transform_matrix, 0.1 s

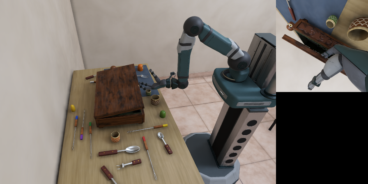R 578 -78 181, 82 -19 54, 56 8 -83, 96, tips 15 -12 123, 21 102 126, 4 105 125. Base. Camera 661 883 842, -3 -78 -63, -100 3 0
matrix: -0.121 0.557 0.822 0.578 -0.978 0.075 -0.195 -0.078 -0.170 -0.827 0.536 0.181; gripper: 0.096; thumb: 0.015 -0.012 0.123; index: 0.021 0.102 0.126; middle: 0.004 0.105 0.125
base: 0.000 0.000 0.000

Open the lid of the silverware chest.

matrix: -0.100 0.613 0.784 0.592 -0.979 0.078 -0.186 -0.077 -0.175 -0.787 0.592 0.221; index: 0.021 0.106 0.124; middle: 0.002 0.103 0.126
